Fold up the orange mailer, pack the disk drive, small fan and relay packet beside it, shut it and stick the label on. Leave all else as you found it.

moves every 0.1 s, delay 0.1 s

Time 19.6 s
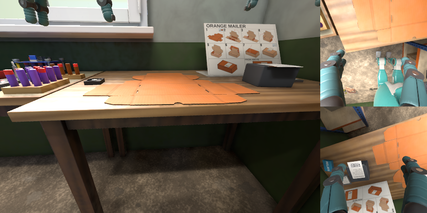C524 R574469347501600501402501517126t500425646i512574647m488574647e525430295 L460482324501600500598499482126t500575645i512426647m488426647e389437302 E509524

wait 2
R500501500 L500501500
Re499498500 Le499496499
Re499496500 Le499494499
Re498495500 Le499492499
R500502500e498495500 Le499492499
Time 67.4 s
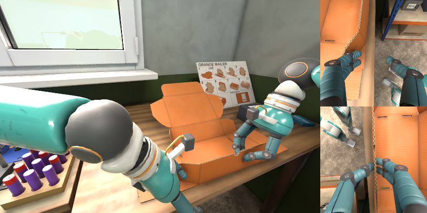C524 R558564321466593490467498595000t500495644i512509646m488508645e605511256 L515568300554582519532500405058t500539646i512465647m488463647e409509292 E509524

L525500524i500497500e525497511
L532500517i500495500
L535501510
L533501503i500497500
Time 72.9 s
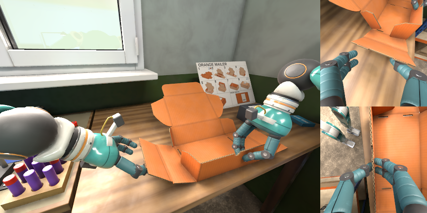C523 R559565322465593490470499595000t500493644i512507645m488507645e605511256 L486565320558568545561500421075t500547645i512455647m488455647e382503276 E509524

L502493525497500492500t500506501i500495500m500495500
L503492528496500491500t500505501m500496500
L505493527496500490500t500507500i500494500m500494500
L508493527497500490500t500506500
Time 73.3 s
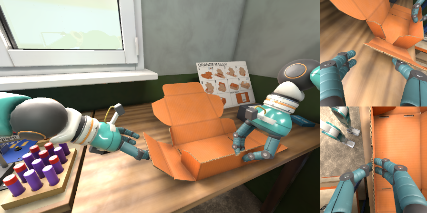C523 R559565322465593491470498595000t500493644i512507645m488507644e605511256 L487562329566563542560489421086t500553646i512451647m488451647e383500279 E509524

L510494525496500489500t500506500i500496500m500496500
L512496523495500488500
L513499521493499487500m500498500
L514501519490498486500t500499500i500499500
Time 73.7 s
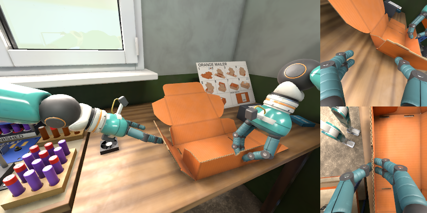C523 R559565322465593491470498595000t500493644i512507645m488507644e605511256 L492559339576553538557474422096t500560646i512446647m488446647e387496285 E509524

L516501518490499486500
L521501517494501488500t500498500
L525500517498504490500t500498500e532497520
L528499516500508492500t500497500e536498520
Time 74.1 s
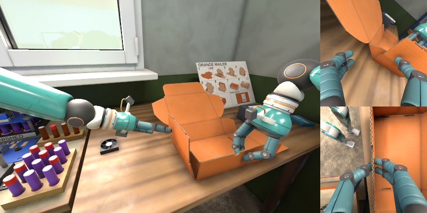C523 R559565322465593491470498595000t500493644i512507645m488507644e604511256 L500559346585541531549455426096t500558645i512446647m488446647e398490295 E509524

L527497511502510494500t500497500i500501500m500501500e535495519
Re500501500 L524495503504510498500t500493500i500504500m500504500e526494513
L519493495507509501500t500488500i500509500m500509500
L516492489512509502500t500481500i500516500m500515500
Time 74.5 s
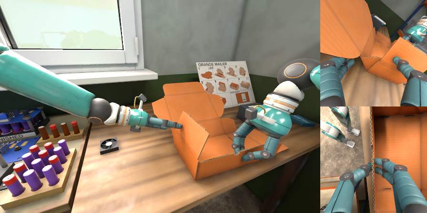C524 R558565322465593491470498595000t500493644i512507645m488507644e605511256 L511557349592534520535456417088t500553645i512447647m488448647e412488302 E509524

L515494484515507503500t500477499i500519500m500518500
L514497484513503503500t500485499i500514500m500512500
L513500484510501503500t500487497i500515498m500513498
L512502485508500503500t500488497i500517497m500516497
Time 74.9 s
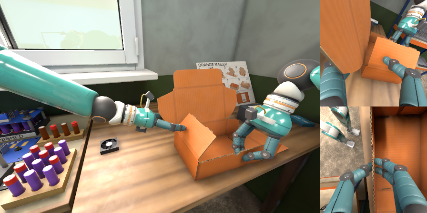C523 R559565322465593491470498595000t500493644i512507645m488507644e605510256 L516554343592534519529473408048t500528644i512464647m488464647e411489302 E509524

L514505488508497503500t500495500i500513498m500512498
L515512493508494505500t500501502i500507500m500509500
L515517494506492506500t500504502i500504500m500507500
L511516495503489508500t500506502i500504500m500505500
